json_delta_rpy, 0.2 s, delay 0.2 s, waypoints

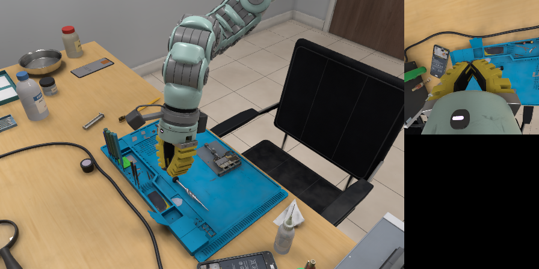R 667 200 164, 31 13 -94, 0 -99 -14, 0. Camera 900 571 625, -48 -58 -66, -77 64 0

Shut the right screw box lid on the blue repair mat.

{"arm": {"position": {"x": -0.1, "y": -0.1, "z": -35.4}, "rotation": {"roll": -0.3, "pitch": 0.7, "yaw": 0.1}}}
